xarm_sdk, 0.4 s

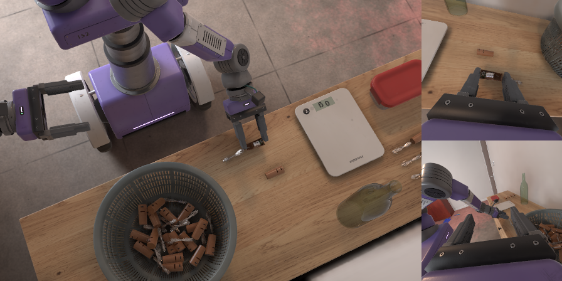R 445 -174 321, 20 98 -8, 98 -21 -8, 80. L 576 182 45, 77 -4 -64, -5 -100 0, 49. Camera 893 -97 1168, -30 15 -94, 41 91 1
right.set_servo_cartesian([445.2, -173.9, 321.1, -135.6, -83.6, 33.7])
right.set_gripper_position(724)
left.set_servo_cartesian([576.4, 182.4, 45.4, 179.8, -50.2, -2.6])
left.set_gripper_position(444)

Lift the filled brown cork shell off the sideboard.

right.set_servo_cartesian([462.3, -143.4, 294.3, -150.5, -83.6, 51.4])
right.set_gripper_position(497)
left.set_servo_cartesian([569.2, 170.9, 109.3, 180.0, -50.2, -15.2])
left.set_gripper_position(355)
